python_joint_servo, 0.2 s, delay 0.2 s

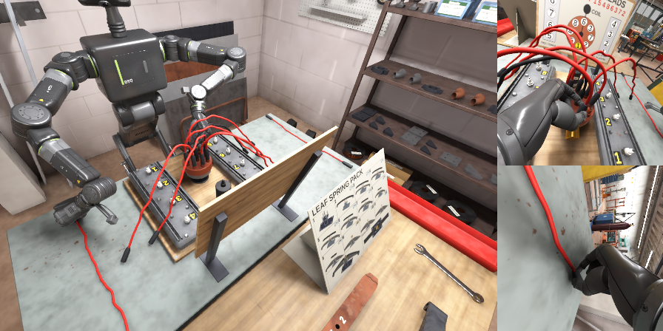R joints 83 39 -115 60 72 -104 94, 437 -459 15, -63 -6 -78, 10 -99 0, 5, tips 15 32 125, 16 61 126, 6 44 74, -10 40 66, -21 39 60. L joints 88 40 -103 116 22 -45 143, 503 2 169, 18 -78 -61, -97 -25 4, 1, tips 14 -36 123, 17 -61 124, 7 -45 63, -10 -43 56, -22 -42 51. Torso joints 326. Base. Camera 1198 -338 764, -53 50 -68, 66 75 5
right.servo_j([1.447, 0.677, -2.005, 1.039, 1.250, -1.823, 1.645])
right.gripper.move(0.005)
right.move_thumb(0.015, 0.032, 0.125)
right.move_index(0.016, 0.061, 0.126)
right.move_middle(0.006, 0.044, 0.074)
right.move_ring(-0.010, 0.040, 0.066)
right.move_little(-0.021, 0.039, 0.060)
left.servo_j([1.537, 0.695, -1.799, 2.020, 0.390, -0.779, 2.502])
left.gripper.move(0.001)
left.move_thumb(0.014, -0.036, 0.123)
left.move_index(0.017, -0.061, 0.124)
left.move_middle(0.007, -0.045, 0.063)
left.move_ring(-0.010, -0.043, 0.056)
left.move_little(-0.022, -0.042, 0.051)
torso.move(0.326)
base.move(0.000, 0.000, 0.000)

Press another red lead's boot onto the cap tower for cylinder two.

right.servo_j([1.497, 0.710, -1.993, 1.095, 1.246, -1.873, 1.639])
right.gripper.move(0.000)
right.move_thumb(0.020, 0.069, 0.106)
right.move_index(0.023, 0.027, 0.107)
right.move_middle(0.006, 0.044, 0.070)
right.move_ring(-0.010, 0.040, 0.062)
right.move_little(-0.020, 0.039, 0.057)
left.servo_j([1.531, 0.693, -1.802, 2.018, 0.388, -0.781, 2.503])
left.gripper.move(0.000)
left.move_thumb(0.019, -0.065, 0.108)
left.move_index(0.022, -0.031, 0.109)
left.move_ring(-0.010, -0.043, 0.055)
left.move_little(-0.021, -0.042, 0.052)
